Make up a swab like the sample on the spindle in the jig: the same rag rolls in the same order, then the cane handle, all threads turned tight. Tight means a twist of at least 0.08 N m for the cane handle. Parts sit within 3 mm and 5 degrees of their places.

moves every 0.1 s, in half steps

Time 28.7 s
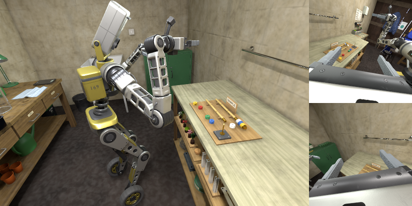C530 R532529442568513572573494432110e498591384 L492564556549512414413496450110e410603593

hold
R500494500 L500494500
R500480500e500480500 L500480500e500482500
R500468500e500468502 L500468500e498466500
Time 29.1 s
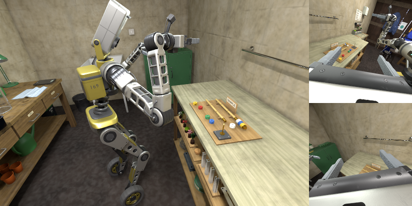C530 R533525442568513572573494432110e498589384 L492560556549512414413496450110e411601593

R500464500e500466504 L500464500e498462500
R500472500e500472502 L500472500e498470500
R500486500 L500486500
hold
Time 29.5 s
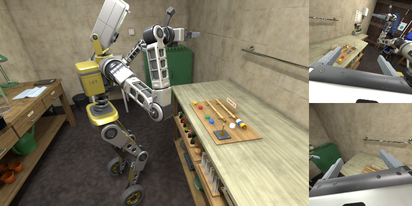C530 R532521442568513572573494432110e498583384 L492556556549512414413496450110e410595593

hold
R500498500
hold
hold
B500500497
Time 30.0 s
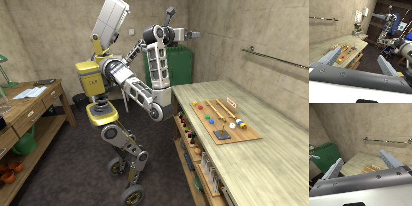C530 R532521441568513572573494432110e498583384 L492556556549512414413496450110e410595593

B499500492
B498500485
B496500478
R500500498 B495500472
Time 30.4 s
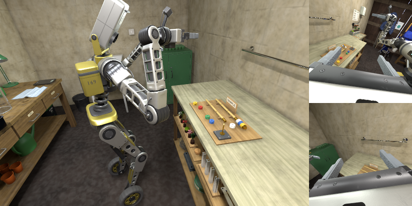C530 R529521434572513568569494428110e493583380 L495556551544512411411496455110e415595592

B495500466
L502500498 B495500460
R500500500 B494500454
B492501449
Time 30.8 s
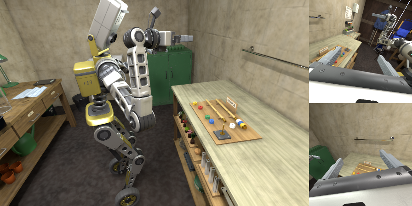C530 R521521418580513558559494420110e479583369 L502556538533512406406496467110e427595589

B491501444
B491501440
R500500498 B491500435
B490500431
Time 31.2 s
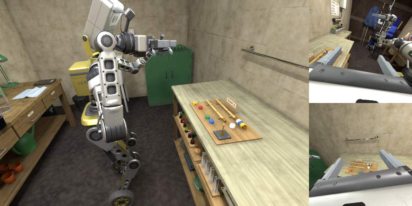C530 R504521396590513542543494410110e454583357 L509556518514512402401496485110e443595583

B489501427
B489501424
B489501422
B488501420
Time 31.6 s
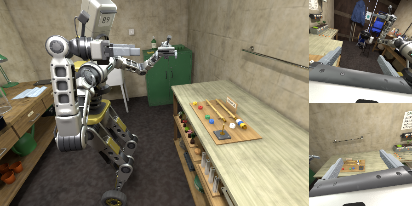C530 R478521374597513520521494402110e421583348 L511556491491512401400496509110e463595570

B488501418
L498498500 B488501417
R500500500 B488501417
B488501416
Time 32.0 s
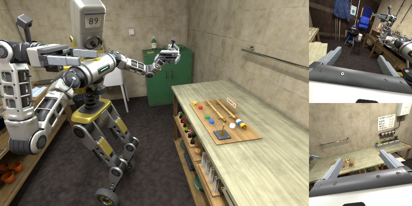C530 R445521358599513494495494400110e384583347 L507556463466512407406496534110e480595552

L500500500 B488501416
B488501418
B488501419
B488501421
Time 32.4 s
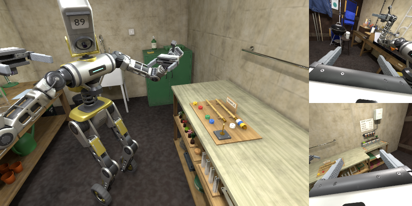C530 R409521351594513470470494405110e347583356 L495556437444512418418496556110e492595529

B489500423
B490500427
B490501430
B490501433
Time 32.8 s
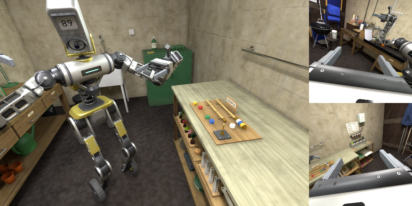C530 R377521352585513449450494414110e317583371 L480556417427512433432496573110e497595507

B491501437
B492500442
B492500448
R502500500 L502500502 B493500453
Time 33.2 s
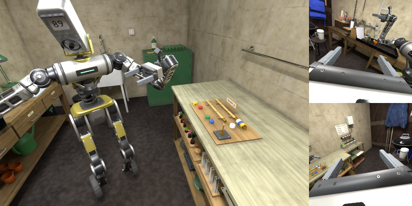C530 R353521358575513436436494424110e296583388 L465556404416512446446496584110e498595489

B494500458
B495500463
B495500470
R502500500 B496500476
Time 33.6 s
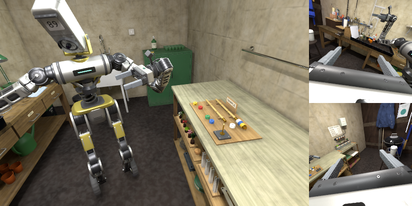C530 R339521364568513428428494431110e284583400 L456556398411512456455496589110e497595478

B497500483
L502500500 B499500489
R502500498
B502500503
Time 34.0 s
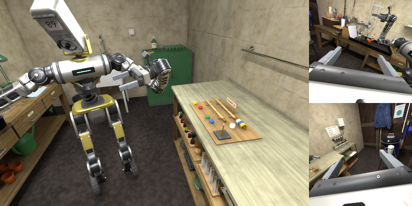C530 R336521365566513426426494433110e281583404 L454556396410512458457496590110e496595475

B507500512
B513501522
L502502498 B519501531
R504500498 L504502500 B524501539
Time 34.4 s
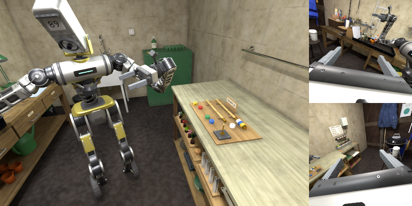C530 R348520357572513431431494427110e289583394 L463556397414512451450496587110e499595477

B528501547
B532501554
B537502561
R502500500 B540503567
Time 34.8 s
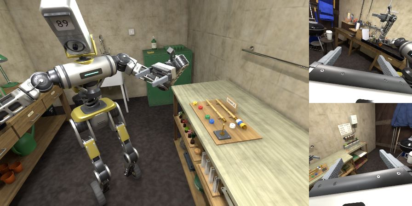C530 R379521340582513445445494417110e312583368 L485556400423512437436496577110e506595485

L502502500 B543503572
R502500502 B545503575
L500500502 B546503578
B547503579
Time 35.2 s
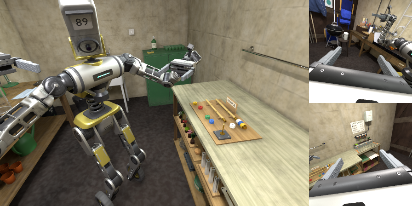C530 R424521327593513465466494406110e351583339 L513556410440512421420496560110e513595497

B548504580
B548504579
B546503578
B544503575
